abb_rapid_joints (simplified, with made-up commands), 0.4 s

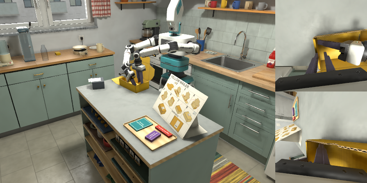R joints 73 31 -97 75 -51 38 28, 544 10 21, 9 77 -63, -17 -61 -77, 0. L joints 102 1 -117 61 -59 80 54, 501 11 88, -15 1 -99, 3 -100 -2, 25. Torso joints 396. Base. Camera 1634 1331 808, -58 -70 -43, -77 64 0
T_ROB_R: MoveAbsJ [73.4,30.6,-96.8,74.8,-51.2,38.1,28.5], v10, fine, tool0;
T_ROB_R: g_MoveTo 0.0;
T_ROB_L: MoveAbsJ [102.2,1.4,-116.6,61.3,-59.3,79.7,53.9], v10, fine, tool0;
T_ROB_L: g_MoveTo 24.9;
Set_torso [396.3];
Set_base [0.0,0.0,0.0];

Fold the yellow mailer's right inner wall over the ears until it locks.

T_ROB_R: MoveAbsJ [80.7,37.5,-99.2,79.5,-50.4,44.9,29.7], v200, fine, tool0;
T_ROB_L: MoveAbsJ [103.1,2.8,-115.9,62.9,-58.6,79.7,53.6], v20, fine, tool0;
T_ROB_L: g_MoveTo 24.3;
